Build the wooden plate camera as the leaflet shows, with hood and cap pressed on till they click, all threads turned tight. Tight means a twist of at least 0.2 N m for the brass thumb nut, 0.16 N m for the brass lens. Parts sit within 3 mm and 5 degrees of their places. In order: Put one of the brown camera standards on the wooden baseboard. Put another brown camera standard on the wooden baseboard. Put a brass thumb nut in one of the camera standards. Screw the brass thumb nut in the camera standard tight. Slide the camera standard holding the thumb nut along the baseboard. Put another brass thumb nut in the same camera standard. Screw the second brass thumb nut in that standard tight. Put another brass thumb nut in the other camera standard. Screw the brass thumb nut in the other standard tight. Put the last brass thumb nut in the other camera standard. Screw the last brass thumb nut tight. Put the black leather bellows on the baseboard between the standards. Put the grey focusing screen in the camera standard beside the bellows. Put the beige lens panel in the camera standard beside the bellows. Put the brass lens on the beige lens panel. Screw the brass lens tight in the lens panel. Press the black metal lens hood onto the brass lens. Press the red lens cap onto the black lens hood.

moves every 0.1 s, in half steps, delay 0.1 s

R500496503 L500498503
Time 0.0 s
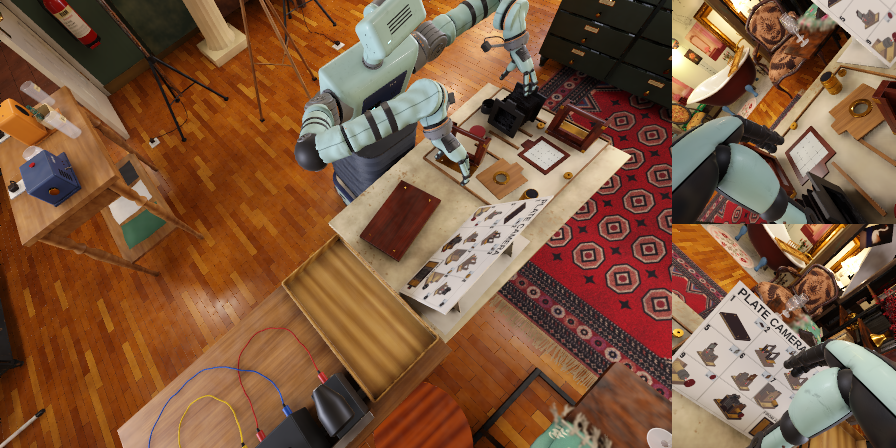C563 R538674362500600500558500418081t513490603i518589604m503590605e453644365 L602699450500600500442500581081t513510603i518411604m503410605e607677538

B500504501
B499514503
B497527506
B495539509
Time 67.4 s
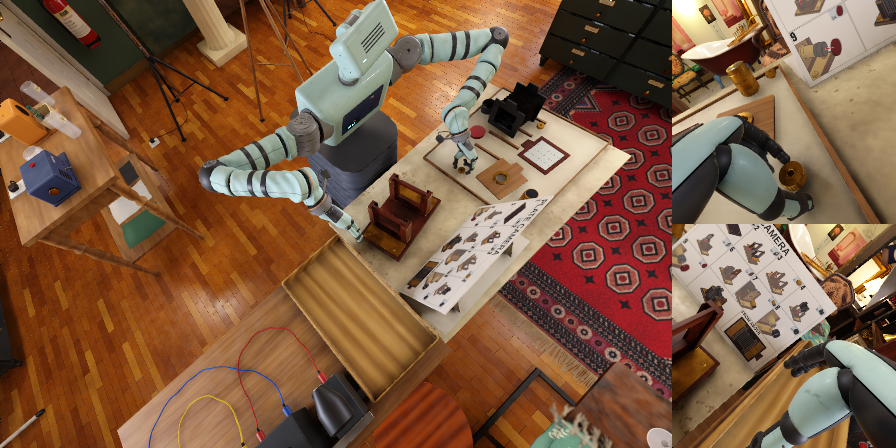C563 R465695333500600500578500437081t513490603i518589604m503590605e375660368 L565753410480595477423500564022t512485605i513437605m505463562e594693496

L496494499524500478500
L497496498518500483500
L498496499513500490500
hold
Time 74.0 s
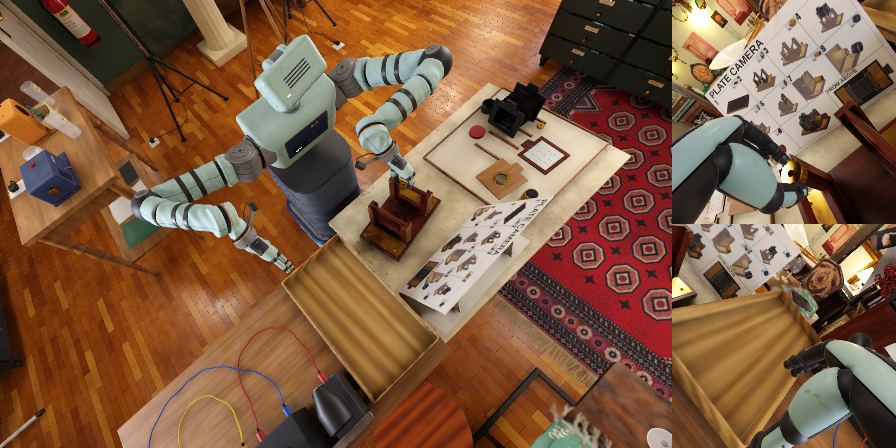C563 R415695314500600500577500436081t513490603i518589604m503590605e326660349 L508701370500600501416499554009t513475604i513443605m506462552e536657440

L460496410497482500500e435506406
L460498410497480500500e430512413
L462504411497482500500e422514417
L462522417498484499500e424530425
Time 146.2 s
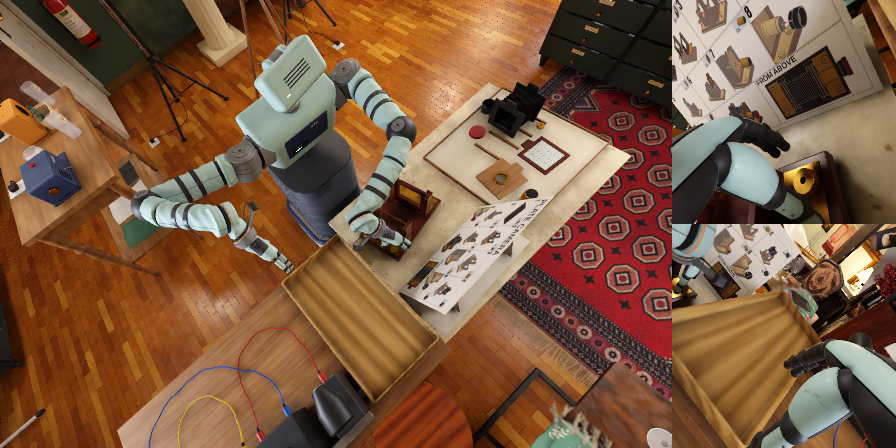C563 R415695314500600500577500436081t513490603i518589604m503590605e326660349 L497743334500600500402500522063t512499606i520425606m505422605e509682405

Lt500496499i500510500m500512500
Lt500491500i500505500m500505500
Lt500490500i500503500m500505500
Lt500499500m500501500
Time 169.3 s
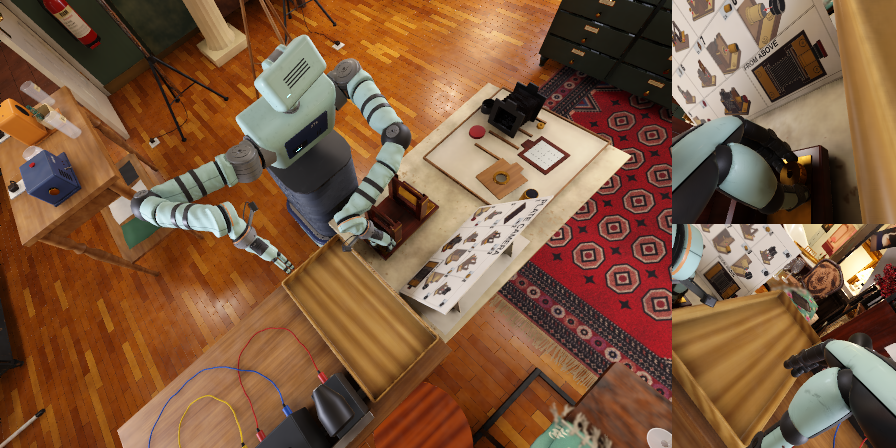C563 R415695314500600500577500436081t513490603i518589604m503590605e326660349 L488748337500600500402500521021t513478605i520444606m505443606e505685402

Lt502476491i498512496m499511495
Lt504467484i497517493m499515492
Lt503471486i498516494m500514493
Lt503470486i498517494m500515493
hold
Lt503471487
Lt502472488i497515495m500513494
Lt502474489i497514495m500512495
L500496503500502500500t502476490i497513495m500511495
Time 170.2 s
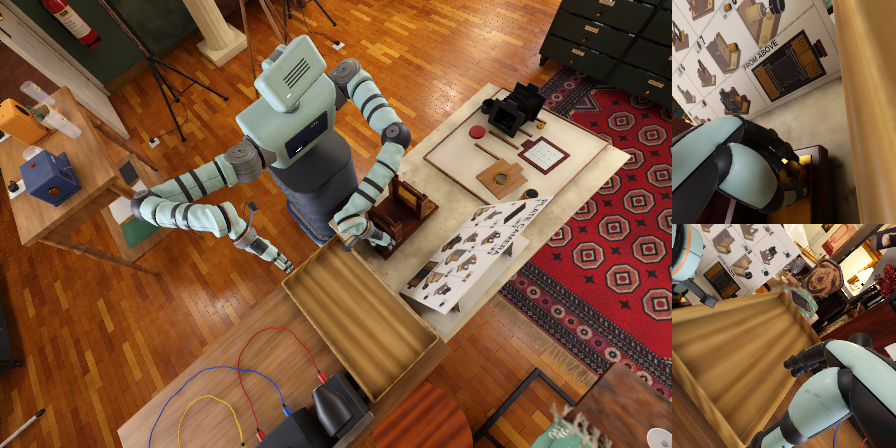C563 R415695314500600500577500436081t513490603i518589604m503590605e326660349 L488748337500600500402500520016t513475604i521446605m505446605e505685402

L500496503500506500500t501477491i497513496m499511496
L500496503500510500500t501478492i497512496m500510496
L500496503500516500500t501479492m500510496
L500496503500520500500
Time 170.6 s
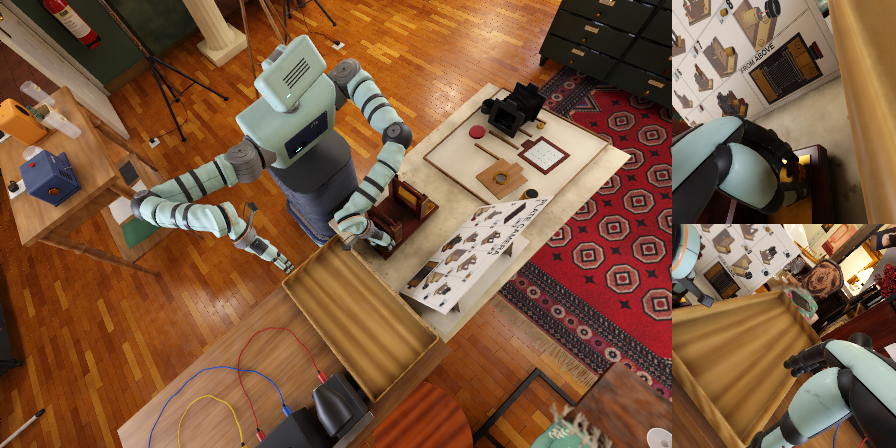C563 R415695314500600500577500436081t513490603i518589604m503590605e326660349 L488748337500600500403500526017t514475604i520445605m505446605e506685403

L500496503498520499500
L499496502498516499500
L499496502500510500500t499476491i498514496
hold
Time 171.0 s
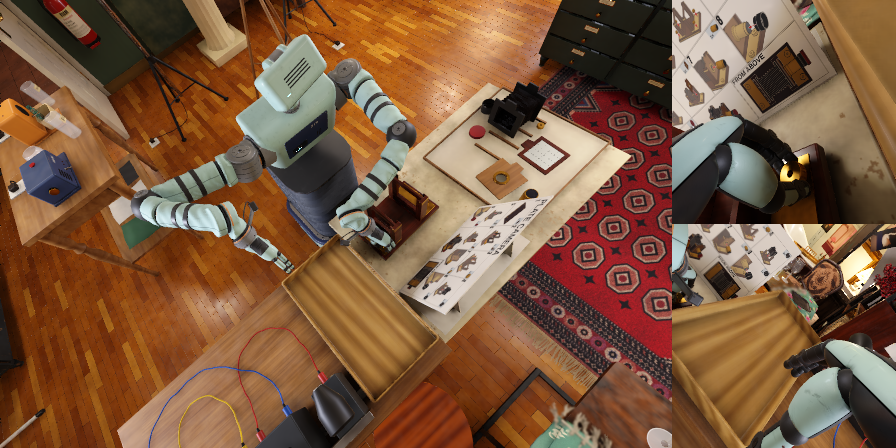C563 R415695314500600500577500436081t513490603i518589604m503590605e326660349 L488748337500600500407500538017t516475604i520445606m505446605e509686405

hold
L499496502500508500500t497477491i498514495m500510496
L499496502500514500500
L499496502500518500500t496478492
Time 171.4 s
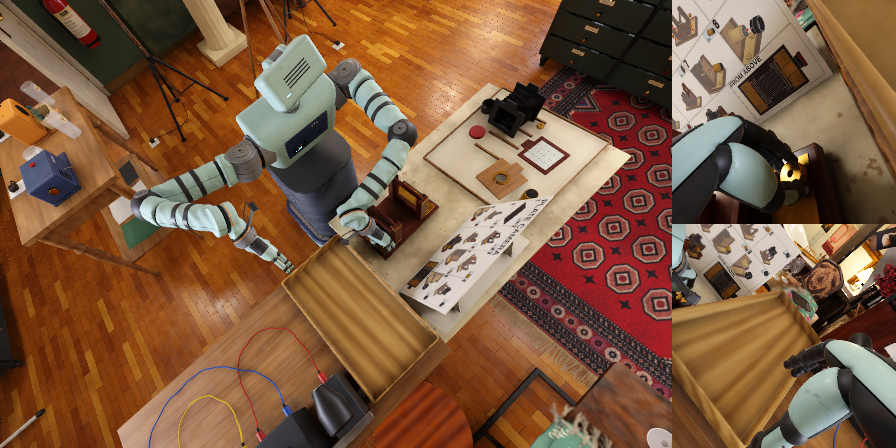C563 R415695314500600500577500436081t513490603i518589604m503590605e326660349 L488748337500600500409500542017t516475605i519445606m505446605e510686405

L499496502499520502500
hold
L499496504500504500500
L499496504500502500500t495478491i499512496
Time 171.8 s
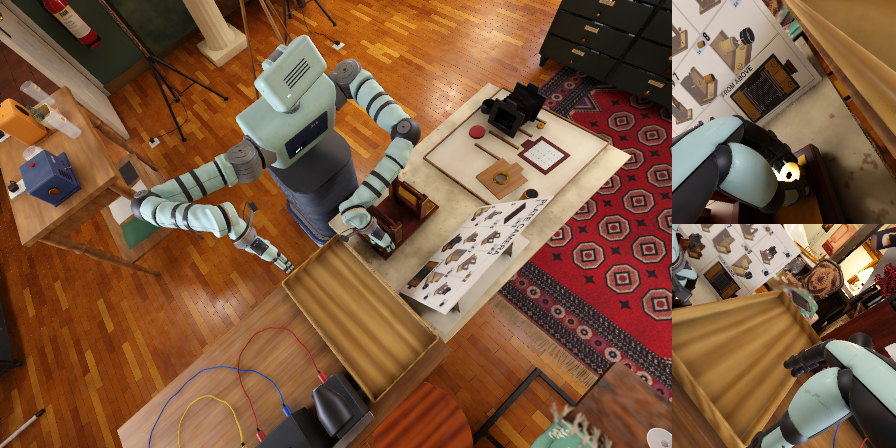C563 R415695314500600500577500436081t513490603i518589604m503590605e326660349 L488748336500600500414500551016t516475605i519446605m505446605e512687407

hold
L499496504500502500500
L502496504500506500500t495477491m500511495
L502496504500512500500
L502496504500516500500i498513496m500512495
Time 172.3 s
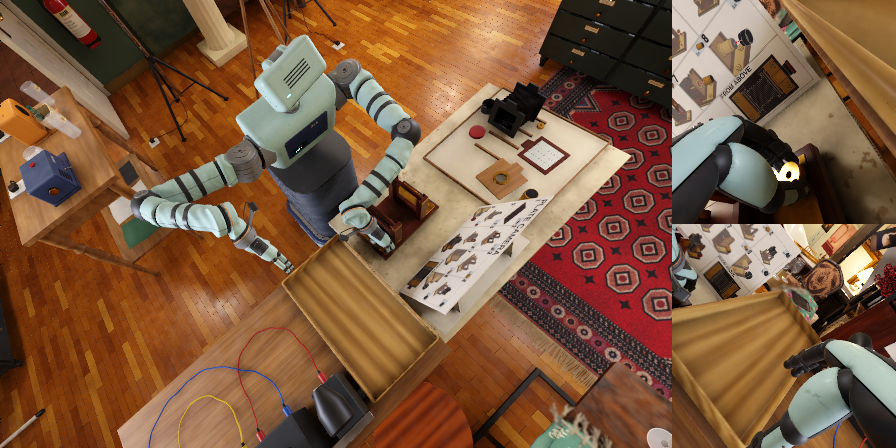C563 R415695314500600500577500436081t513490603i518589604m503590605e326660349 L488748336500600500415500553016t516475604i520446605m505446605e513687407

L502496504500518500500t494476490
Lt494476490i498512496
Lt497477491m500511495
Lt498478492m500510496
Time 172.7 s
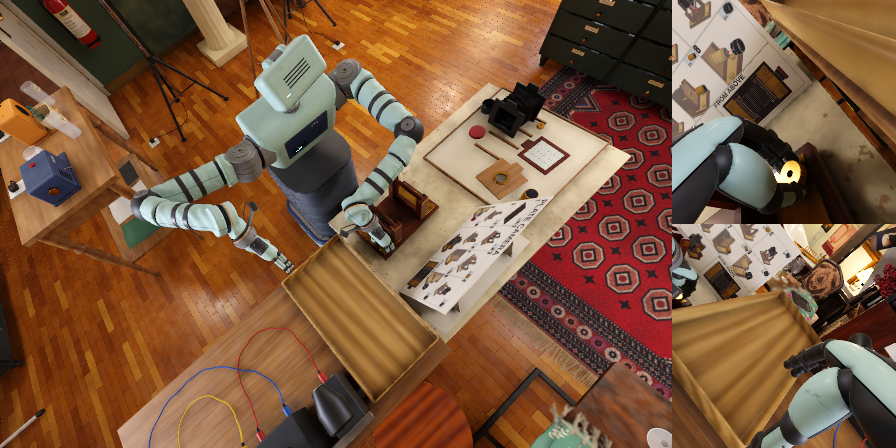C563 R415695314500600500577500436081t513490603i518589604m503590605e326660349 L488748337500600500421500561016t512475604i521446606m505446605e515688409

Lt498479492i498512496
L499496502500502500500m499509496
L499496502500506500500t499479492i498511496
L499496502499512502500
L500496503499514502500
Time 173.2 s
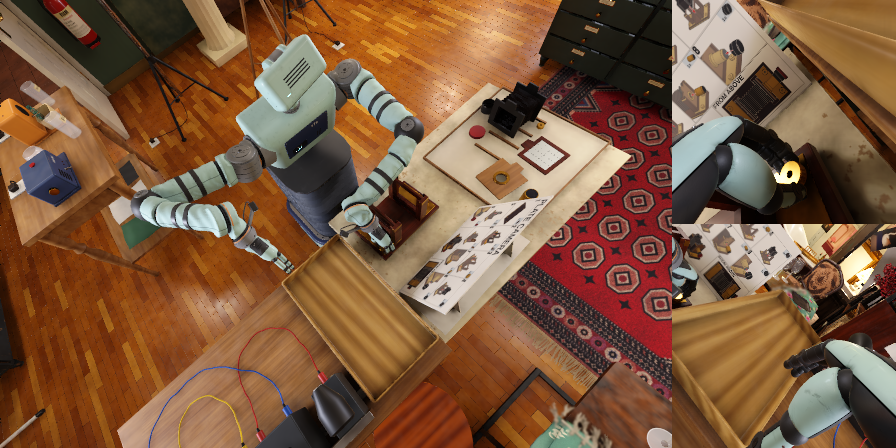C563 R415695314500600500577500436081t513490603i518589604m503590605e326660349 L488748337500600501422500562016t511475604i521446605m505446605e515688409

L500496503500514500500
L500496503500510500500t499477491i498513496m500510496
Lt499476491
L499496502t499475490i498514495
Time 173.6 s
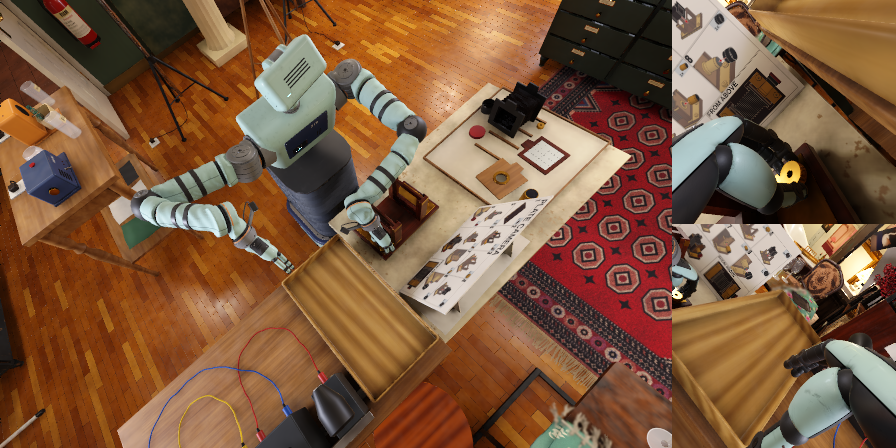C563 R415695314500600500577500436081t513490603i518589604m503590605e326660349 L488748337500600500427500569016t512475604i520446605m504447605e517689410

Lt499476490
Lt499482494i498510497m500508497
Lt499494498i499503499m500503499
Lt500501500i500499500m500499500
Lt500501500i500499500m500499500
Lt500502500i500498500m500498500
Lt499502500i500498500m500498500
Lt499506500i500495500m500494500
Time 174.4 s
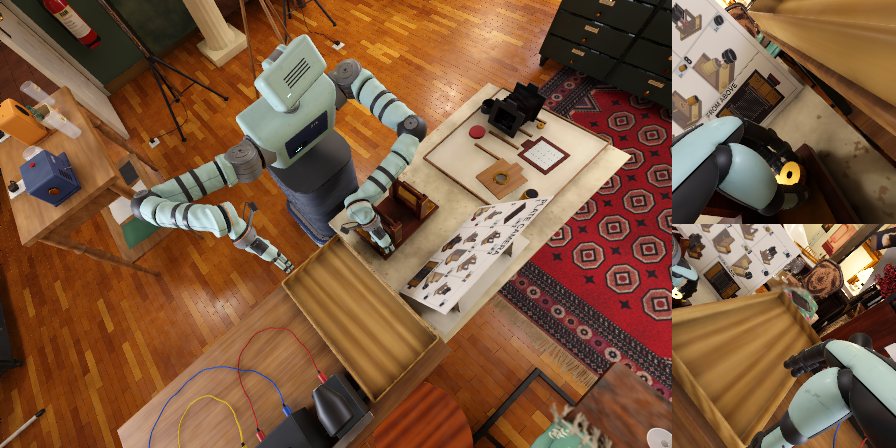C563 R415695314500600500577500436081t513490603i518589604m503590605e326660349 L488748337500600500428500569020t513477605i521444606m504445605e517689410

Lt500505500m501494500
Lt500503500m501496500
Li499499500m501499500
hold
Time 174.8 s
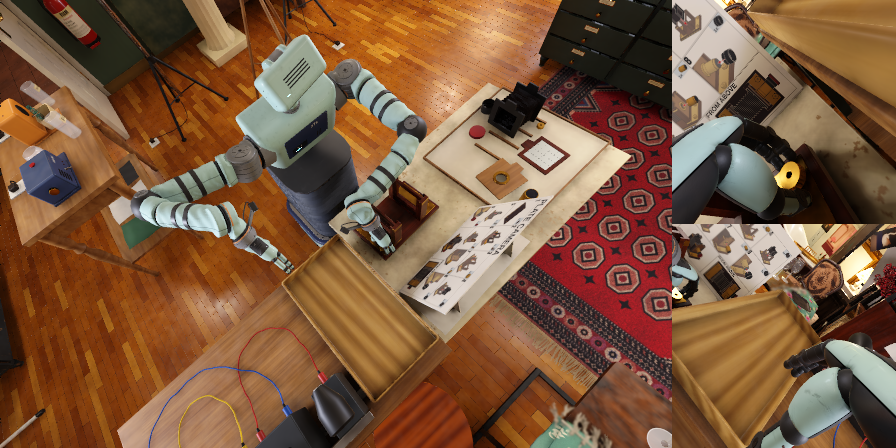C563 R415695314500600500577500436081t513490603i518589604m503590605e326660349 L488748337500600500428500569031t512482605i520439606m505439605e517689410

hold
L500496503500484500500
L500496503500468500500
L499498502500464500500
L499498502500462500500
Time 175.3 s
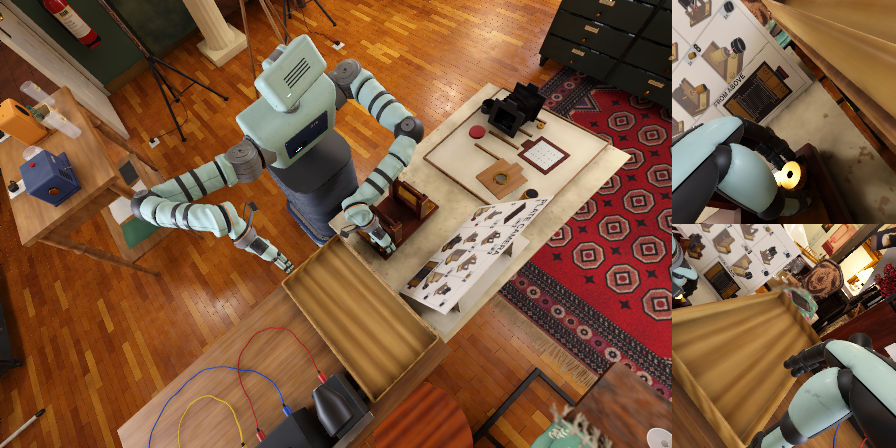C563 R415695314500600500577500436081t513490603i518589604m503590605e326660349 L488748337499600500418499557031t512482605i520439606m505439605e515688409

L499496504498462499500
L499496504500462497500
L500496503501464498500
L500496503500470500500
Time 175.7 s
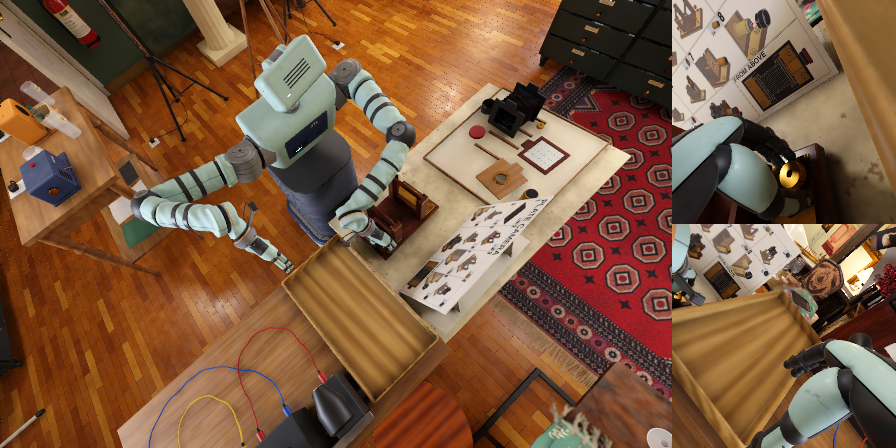C563 R415695314500600500577500436081t513490603i518589604m503590605e326660349 L488748337500600500405500531031t512482605i520439606m505439605e508687404

L499496504500482500500
hold
hold
hold
Lt500494500i500506500m500505500
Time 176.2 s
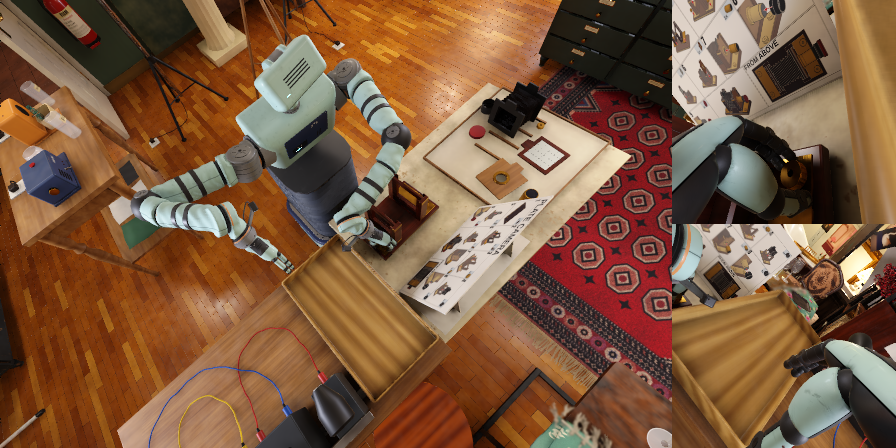C563 R415695314500600500577500436081t513490603i518589604m503590605e326660349 L488748337500600500402500521031t512482605i520439606m505439605e505686402

hold
Lt500494500i500506500m500505500
Lt500495500i500502500m500505500
Lt500498500m500505500
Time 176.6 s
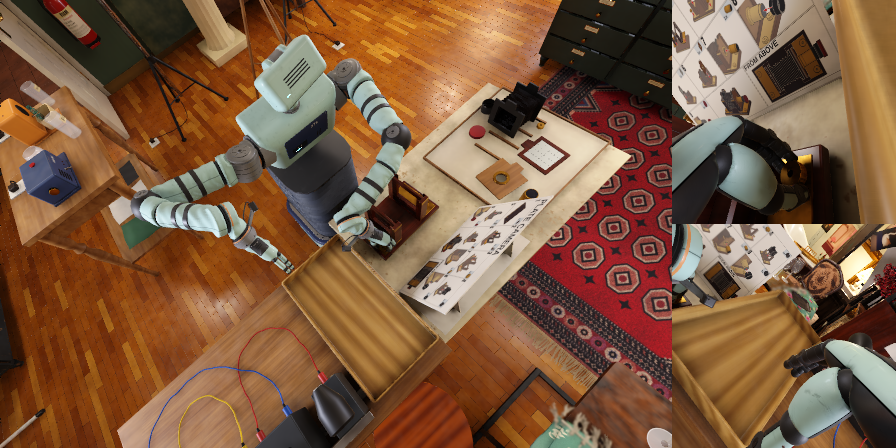C563 R415695314500600500577500436081t513490603i518589604m503590605e326660349 L488748337500600500402500521020t513477605i520444606m505444606e505686402

Lt501488496i499509497m500506497
Lt503476490i498515495m500511494
Lt503474489i498515495m500511494
Li498515495m500511495
Lt502474489i498516495m500512495
hold
Lm499512495
Lt503472487i497516494m499513494
Lt503471487i496517494
Lt503472487
Lt503473488i497516494m499512495
Lt502476491i498514495m499510496
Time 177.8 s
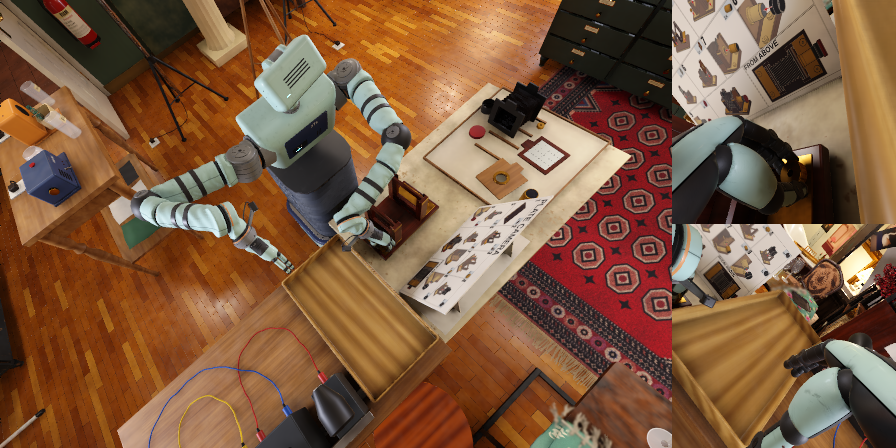C563 R415695314500600500577500436081t513490603i518589604m503590605e326660349 L488748337500600500402500521016t513474604i521445606m505446605e505686402

Lt501483494i498511496m500507497
L500496503500504500500
L500496503500510500500t501484495i498511497
L500496503500518500500t501482494
L500496503500524500500t501479492i498513496m500509497
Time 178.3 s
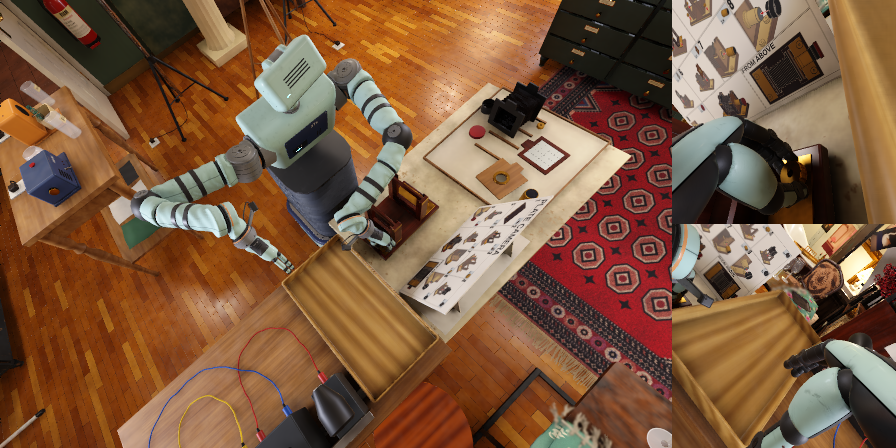C563 R415695314500600500577500436081t513490603i518589604m503590605e326660349 L488748337500600500403500526017t513475604i520445606m505446605e506686403

L499496502499526502500t501475490i498515495m500510496
L499496502499526502500t501473488i497516494m500511495
L499496502500528500500t500472488i497517494m499512495
L499496502500528500500
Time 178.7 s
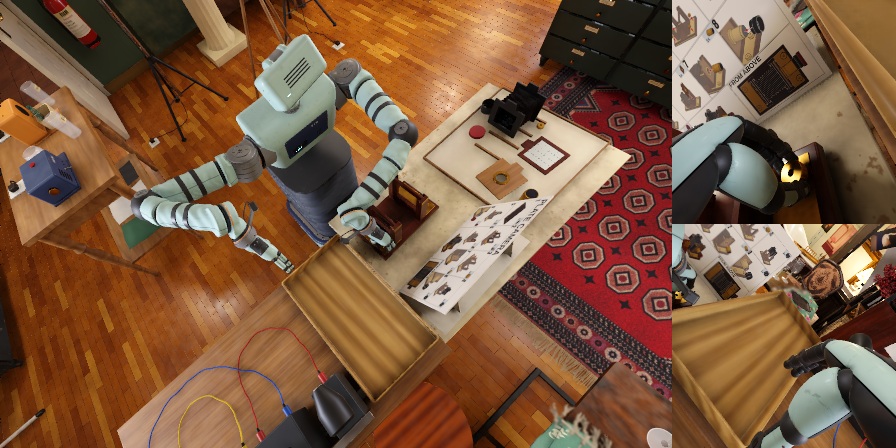C563 R415695314500600500577500436081t513490603i518589604m503590605e326660349 L488748337500600500410500544016t515475604i520445606m505447604e510687406

L498496499500528500500m500510496
L497496500500528500500t501473488m501508496
L497496500499526502500t500474489i498517494m501507497
L497496500499524502500t500475490i498517494m500506497
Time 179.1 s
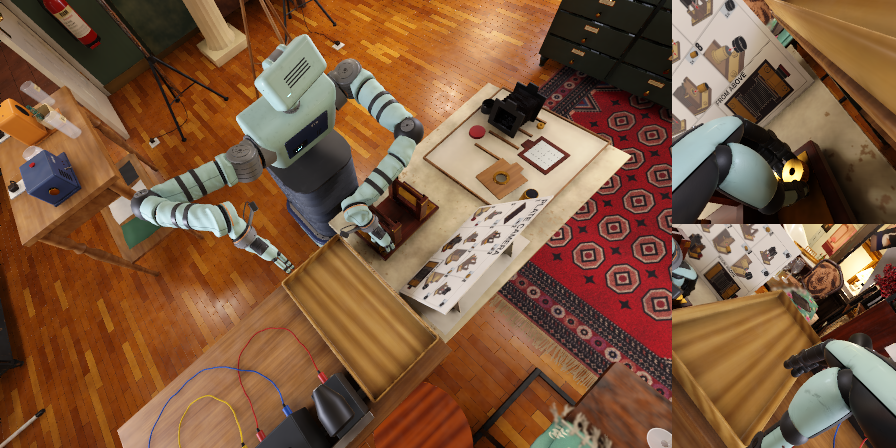C563 R415695314500600500577500436081t513490603i518589604m503590605e326660349 L488748337500600500421500561015t515475604i519444606m505449604e515688409

L499496502500518500500t499476490i499516494
L497496500500510500500t498477491m500505498
hold
Lt497477491i497516495m501504498
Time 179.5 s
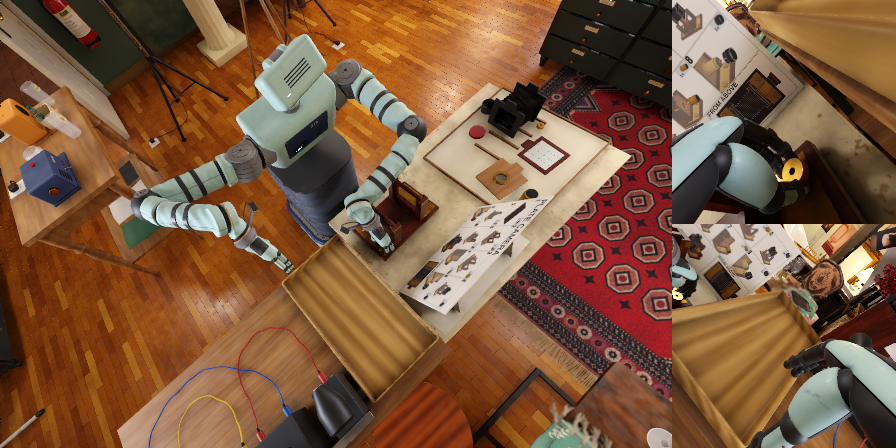C563 R415695314500600500577500436081t513490603i518589604m503590605e326660349 L488748337500600500428500569015t515475604i521444606m504449604e517689411

L499496502i497515495m501505497
L500496503500500500500t497478491
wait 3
Lt498486496i498509498m500504499
Lt500498500i500502500m500501500
Lt500501500i500499500m500499500
Lt500501500i500499500m500498500
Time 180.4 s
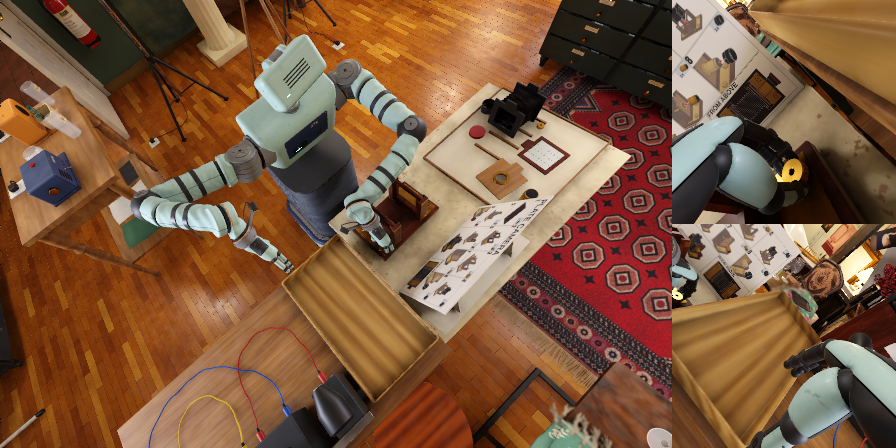C563 R415695314500600500577500436081t513490603i518589604m503590605e326660349 L488748337500600500428500569018t515476605i521444606m505447605e517689411

Lt499501499i500498499
Lt499502500i500498500m500497500
Lt499505500i500495500m500494500
Lt498505500i499497500
Lt499503500
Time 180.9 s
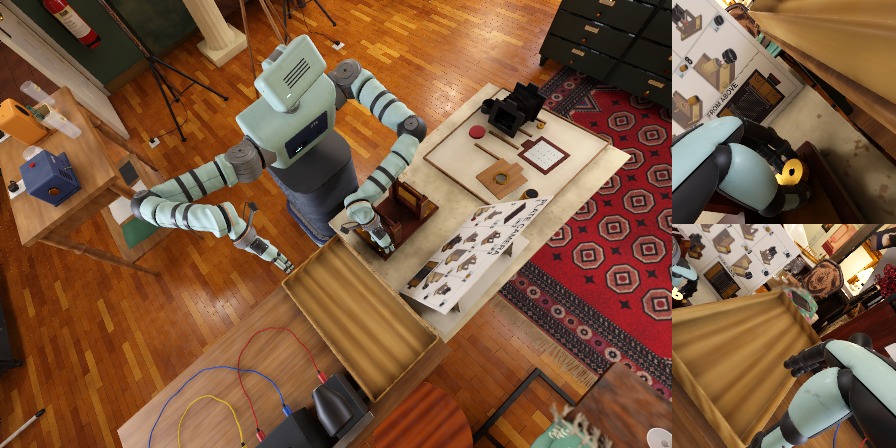C563 R415695314500600500577500436081t513490603i518589604m503590605e326660349 L488748337500600500428500569025t514479604i521440606m505443605e517689411

Lt499501500
Li499501500
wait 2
L499496502500486500500
L497496500499470502500
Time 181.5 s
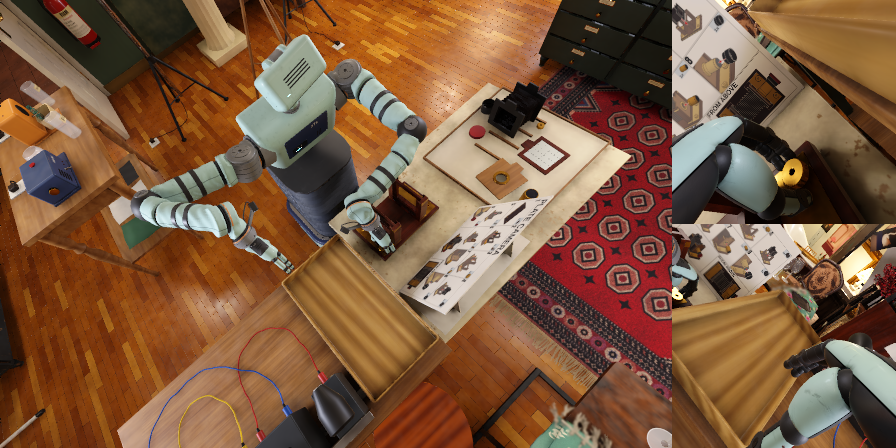C563 R415695314500600500577500436081t513490603i518589604m503590605e326660349 L488748337500600501427500568030t513482604i520440606m505439605e517689411

L497496500499464502500
L499498502500462500500
L499498502501462498500
L499496502501462498500
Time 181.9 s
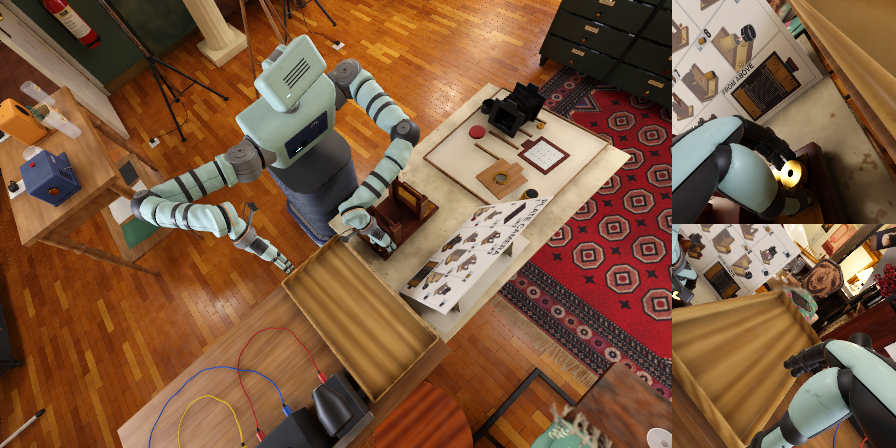C563 R415695314500600500577500436081t513490603i518589604m503590605e326660349 L487748336499600500411499545030t513482604i520440606m505439605e512688407

L499496502498466499500
L499496502498470499500
L499494502500482500500
L499496504500494500500
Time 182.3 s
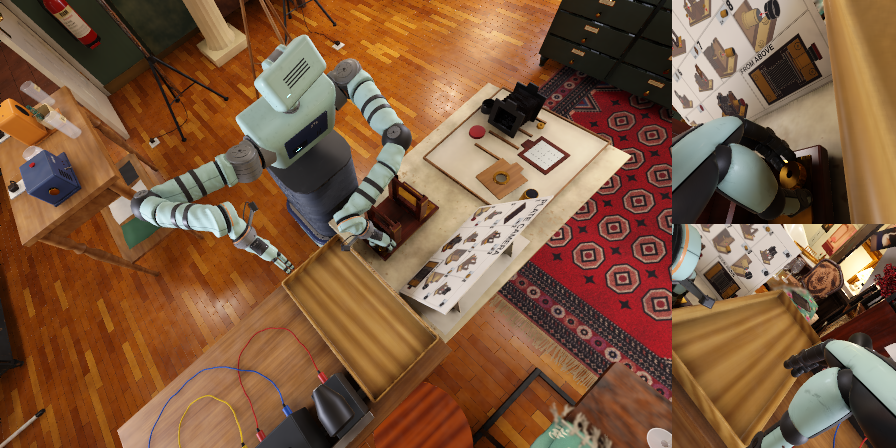C563 R415695314500600500577500436081t513490603i518589604m503590605e326660349 L487748336500600500403500522030t513482604i520440606m505439605e505687403

hold
L500496503
Lt499497500i500504500m500502501
Lt499492500i500506500m500508501
Lt500490500i500506500m500510500
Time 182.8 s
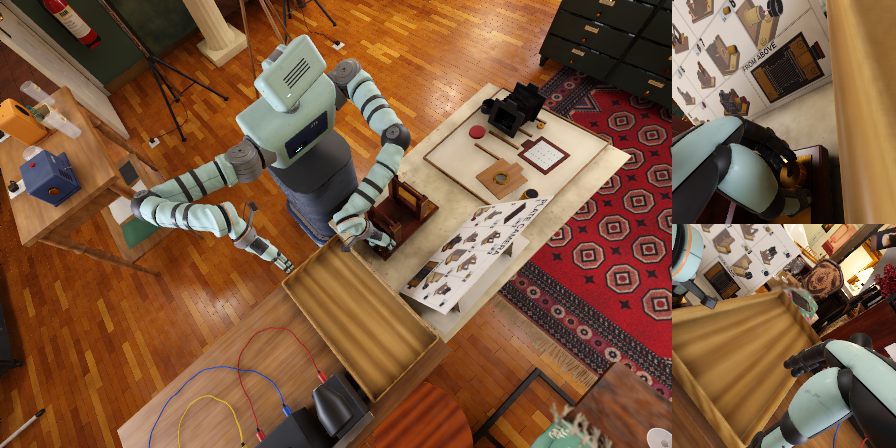C563 R415695314500600500577500436081t513490603i518589604m503590605e326660349 L487748336500600500402500521029t513482604i520440606m505440605e504687402

Lt500495500m500506500
Lt500500499m500502499
Lt502484495i499510497m500509496
Lt504470487i498517494m499516492
Lt505461478i497522490m499521488
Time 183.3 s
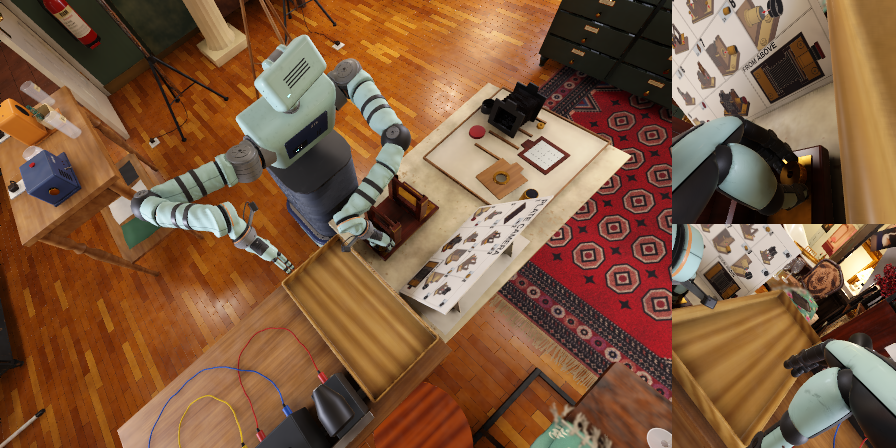C563 R415695314500600500577500436081t513490603i518589604m503590605e326660349 L487748336500600500402500521017t513475604i520445606m505446606e505687402

Lt505464480i497520491m499519490
L500496503t503470486i496517494m500516493
hold
Lt503472487m503514494
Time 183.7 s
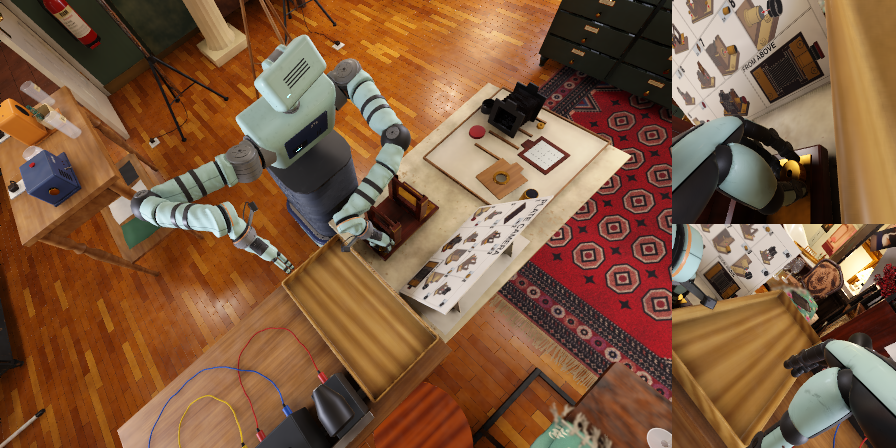C563 R415695314500600500577500436081t513490603i518589604m503590605e326660349 L487748336500600500402500521015t513474604i521446605m502447605e504687402

Lt502475490i497515495m502513495
Lt502477491i498514495m501512495
hold
Lt501478491m500511495
Lt502476490m500512494
Lt502474489i497515495m500513494
L499496502500502500500t503471487i496516494m499515493
L499496502500508500500t503470486i496517493
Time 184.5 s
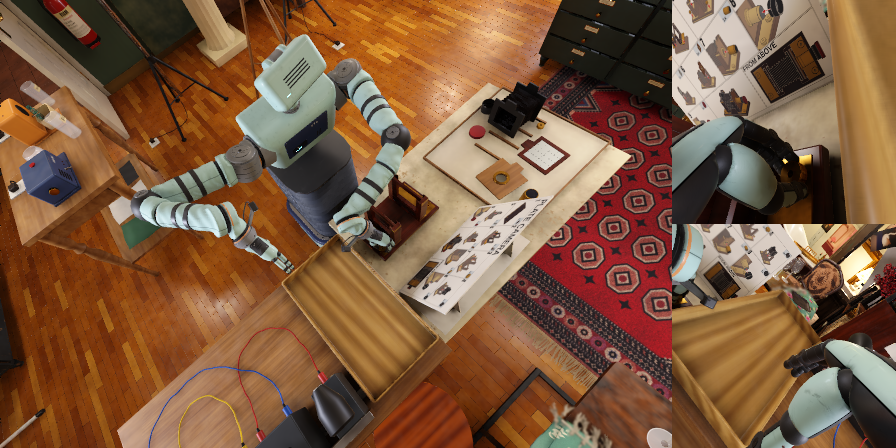C563 R415695314500600500577500436081t513490603i518589604m503590605e326660349 L487748336500600500402500521016t513475604i521446606m505447605e504687402

L499496502500516500500
L500496503500522500500t503469485i498518493
L500496503499526502500t501476490i498515495m501512495
L500496503499528502500t501474489
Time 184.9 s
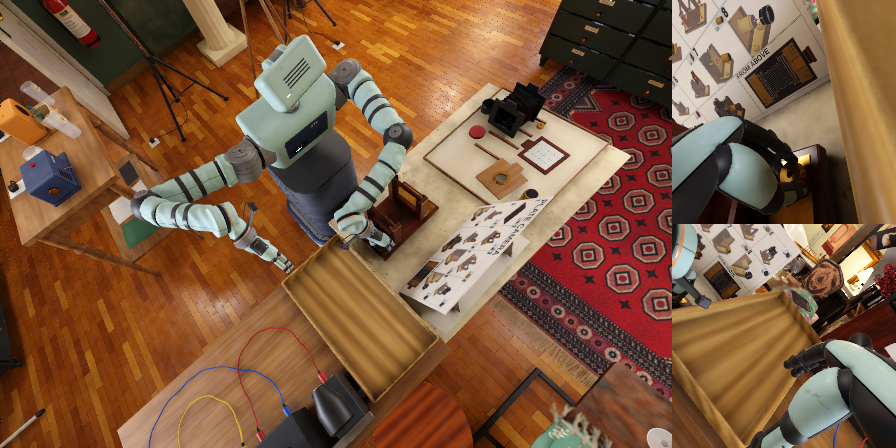C563 R415695314500600500577500436081t513490603i518589604m503590605e326660349 L487748336500600500405500532015t514474604i520446605m503448605e507687404

L499496502500530500500t500471487i497517494m501513494
L499496502500530500500t499469485i497519492
L499496502500530500500i497519493
L497496500500528500500t496471486
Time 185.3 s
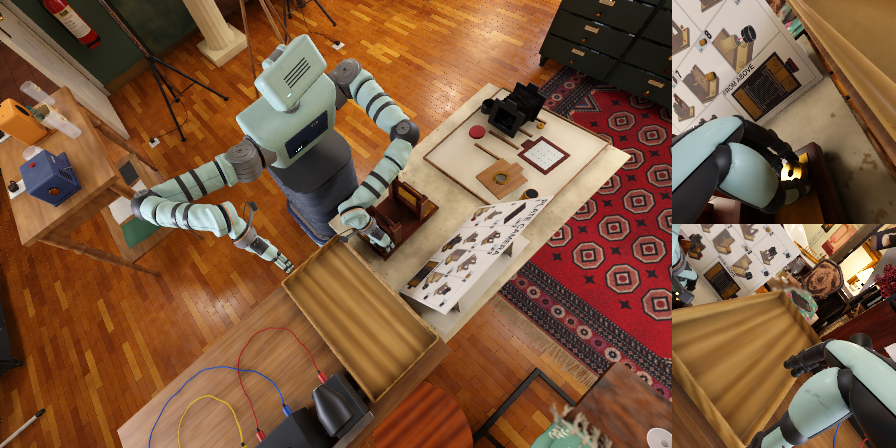C563 R415695314500600500577500436081t513490603i518589604m503590605e326660349 L487748336500600500413500549015t517475604i521445606m504449605e512689407

L497496500499524502500
L497496500499516502500
Lt493472487i497519493
L497496500500502500500
